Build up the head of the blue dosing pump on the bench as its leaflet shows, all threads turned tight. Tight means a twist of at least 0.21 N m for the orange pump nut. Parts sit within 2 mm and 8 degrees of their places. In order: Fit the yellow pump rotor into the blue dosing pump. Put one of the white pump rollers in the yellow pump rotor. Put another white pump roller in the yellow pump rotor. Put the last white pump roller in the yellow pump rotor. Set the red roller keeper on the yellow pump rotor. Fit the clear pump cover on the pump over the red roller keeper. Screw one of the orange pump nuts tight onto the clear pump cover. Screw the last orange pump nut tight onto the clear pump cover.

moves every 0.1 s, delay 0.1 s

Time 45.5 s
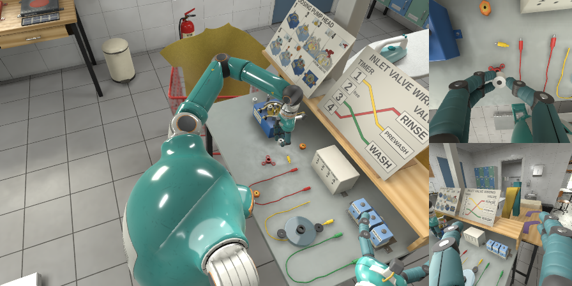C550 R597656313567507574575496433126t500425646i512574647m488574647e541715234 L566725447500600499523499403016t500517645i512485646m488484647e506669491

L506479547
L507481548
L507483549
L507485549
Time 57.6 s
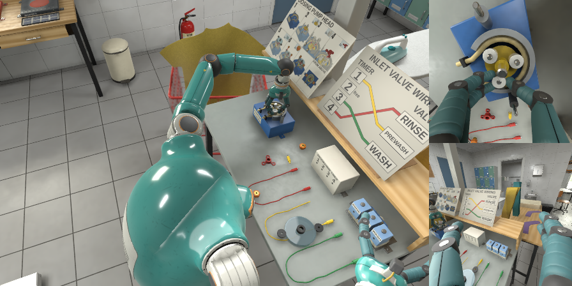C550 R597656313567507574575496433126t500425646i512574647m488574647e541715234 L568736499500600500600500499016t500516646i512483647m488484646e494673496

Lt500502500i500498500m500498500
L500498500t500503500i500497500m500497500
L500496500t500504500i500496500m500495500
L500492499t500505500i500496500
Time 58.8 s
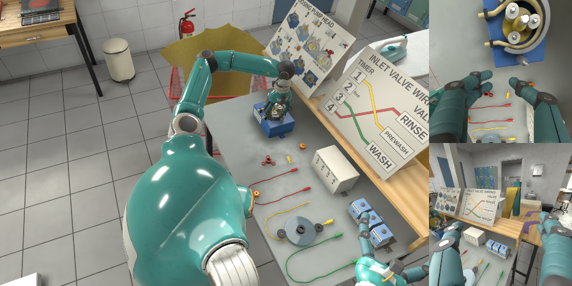C550 R597656313567507574575496433126t500425646i512574647m488574647e541715234 L564726477500600500598500519028t500523646i512478647m488479646e491668495

L492527455499485500500
L492530456499486500500
L492531459500487500500
L493530463500489500500
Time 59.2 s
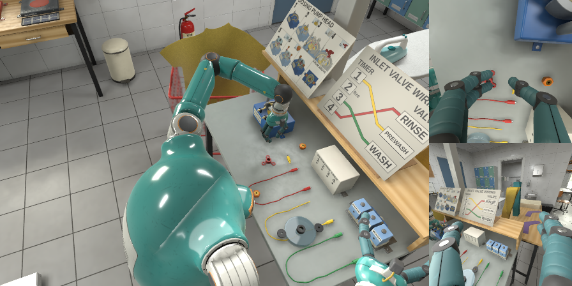C550 R597656313567507574575496433126t500425646i512574647m488574647e541715234 L560738457500600500592500540027t500522646i512478647m488479646e495671495

L495525472499492500500
L496519480
L497513488
L499507494
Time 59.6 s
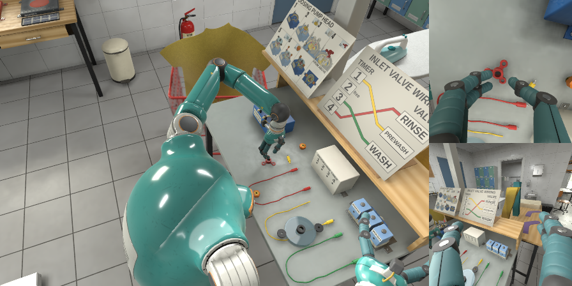C550 R597656313567507574575496433126t500425646i512574647m488574647e541715234 L558749446499600500588501548027t500522646i512478647m488479646e501676493

L500504497
L500503499500499500500
hold
hold
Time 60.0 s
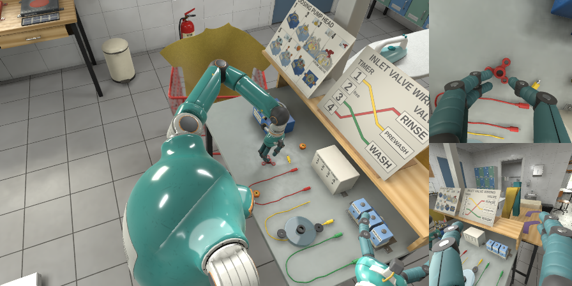C550 R597656313567507574575496433126t500425646i512574647m488574647e541715234 L558750445500600500587500549027t500522646i512478647m488479646e503678493

hold
L499503500t500501500i500499500m500499500
L498507501
L498511501
L499513500
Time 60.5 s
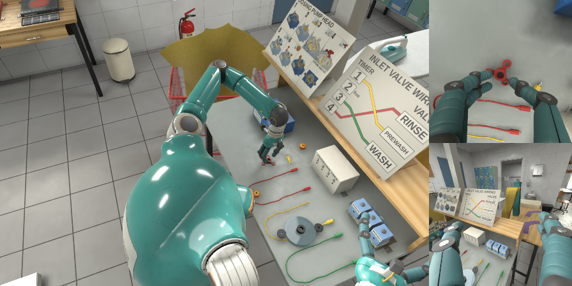C550 R597656313567507574575496433126t500425646i512574647m488574647e541715234 L557752445500600500587500549028t500523646i512478647m488478647e502678493

L500511499500499500500
L501507500
L500504500
L500502500
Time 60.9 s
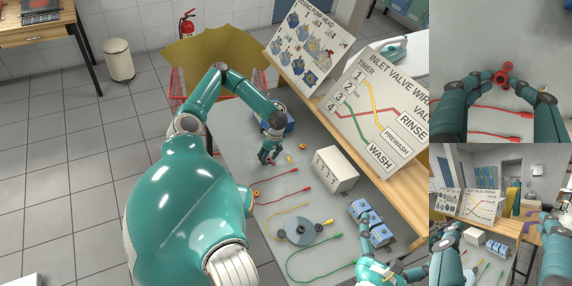C550 R597656313567507574575496433126t500425646i512574647m488574647e541715234 L557757445499600500587500550028t500523646i512477647m488478647e503681493

hold
hold
L500501501500501500500t500495500i500505500m500504500
L500502503t500494500i500506500m500505500
L500502502500501500500t500494500m500505500
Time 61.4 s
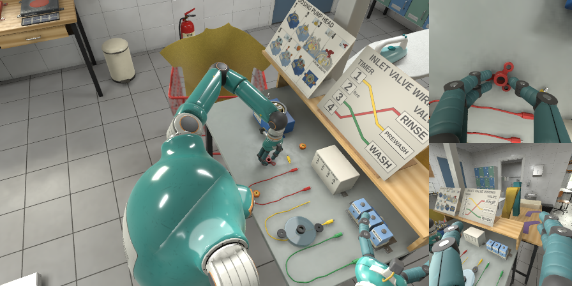C550 R597656313567507574575496433126t500425646i512574647m488574647e541715234 L557757445499600500587500549027t500522646i512478647m488478647e503681493

L499502501t500500499i500505500m500505500
Lt500497499i500502500m500502500
L500499501t500494498i500503499m500503499
L500495501t500489497i500504498m500504498e499494500
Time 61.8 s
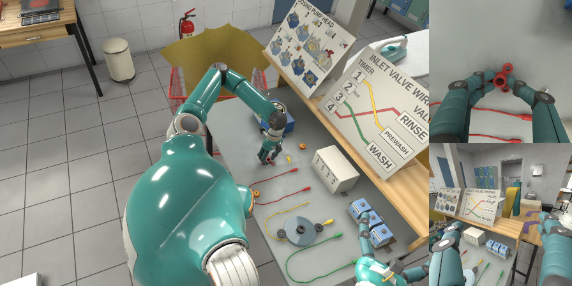C550 R597656313567507574575496433126t500425646i512574647m488574647e541715234 L557758446499600500588501548018t500519646i512484647m488484647e503681493

L501490502i500506498m500505498e499491500
L502481506500501500500i500507497m500506498
L502473512500503500500m500507498
L504468519500508500500
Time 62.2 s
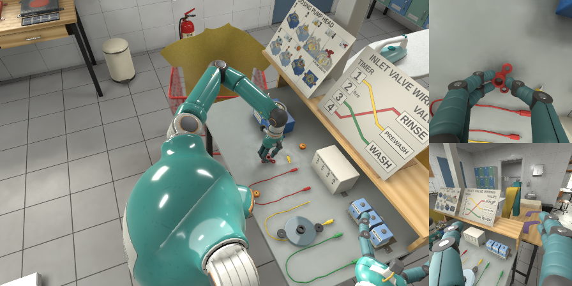C550 R597656313567507574575496433126t500425646i512574647m488574647e541715234 L558753447499600500588500548015t500515645i512483647m488483646e502678494

L504468524500513500500
L505472526500517500500
L505476526500518500500
L505479525500519500500
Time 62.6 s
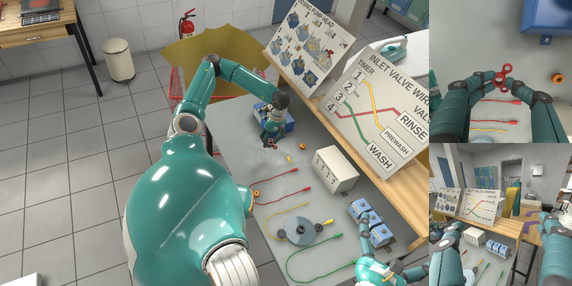C550 R597656313567507574575496433126t500425646i512574647m488574647e541715234 L559739457500600500595500531015t500516645i512484646m488484646e496672495

L505480525500519500500
L505481526500519500500
L505482527500519500500
L505483528500519500500
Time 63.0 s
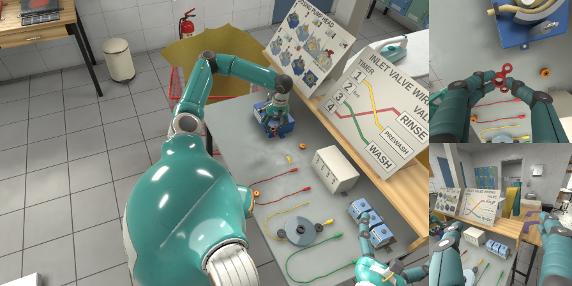C550 R597656313567507574575496433126t500425646i512574647m488574647e541715234 L562730468500600499600500503015t500516645i512484646m488484646e492669495

L506484529500519500500
L506485529501520500500
L505486529501520500500
L506488530500519500500
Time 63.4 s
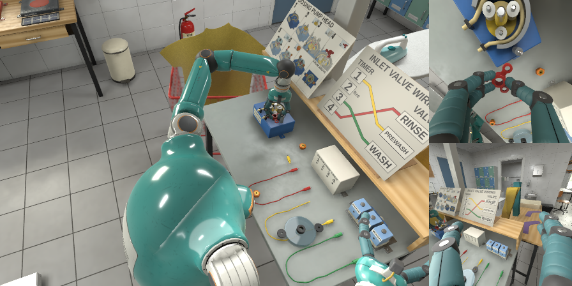C550 R597656313567507574575496433126t500425646i512574647m488574647e541715234 L564723481500600500597500474015t500516645i512484646m488484646e491668495

L506490531500519500500
L506494534500519500500e506497498
L507498535500517500500e508499498
L506505530501512500500
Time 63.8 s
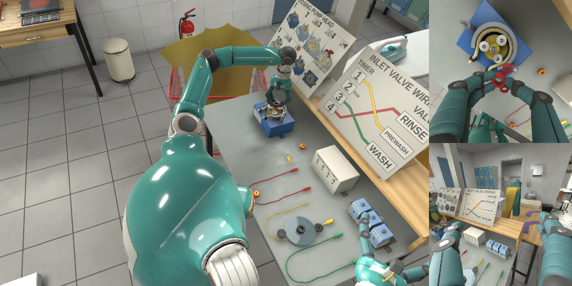C550 R597656313567507574575496433126t500425646i512574647m488574647e541715234 L567719495500600499585500448015t500516645i512484646m488484646e493667495

L504514521501507500500
L502512512
L501509504
L500505500
